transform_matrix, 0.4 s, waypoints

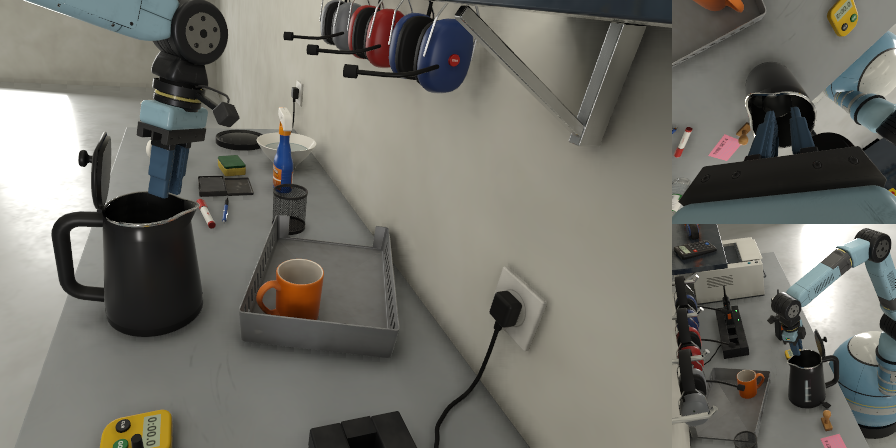R 394 -543 236, -11 20 -97, -82 54 20, 21. Camera -256 -581 518, 83 -31 -46, -30 -95 10
matrix: -0.566 -0.817 -0.112 0.394 -0.818 0.540 0.197 -0.543 -0.100 0.203 -0.974 0.236; gripper: 0.021

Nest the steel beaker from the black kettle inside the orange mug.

matrix: -0.580 -0.806 -0.114 0.398 -0.806 0.548 0.225 -0.528 -0.119 0.222 -0.968 0.235
